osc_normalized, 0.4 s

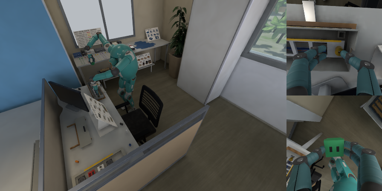R 246 -469 959, 0 -1 -100, -90 -43 1, 42, tips 0 -29 145, 12 29 146, -12 29 146. L 540 114 814, 1 0 -100, 27 96 1, 36, tips 0 25 144, 12 -29 146, -12 -28 146. Base. Camera 979 1378 1815, -54 -53 -66, -68 73 -3

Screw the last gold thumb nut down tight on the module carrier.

[0.000, 0.000, 0.000, 0.000, 0.000, 0.000, 0.58, 0.000, 0.000, 0.000, 0.000, 0.000, 0.000, 0.000, 0.000, 0.000, 0.000, -0.002, -0.020, 0.000, 0.000, 0.000, 0.31, 0.000, 0.024, 0.006, 0.000, 0.000, 0.000, 0.000, 0.000, 0.000, 0.000, 0.000, 0.000]
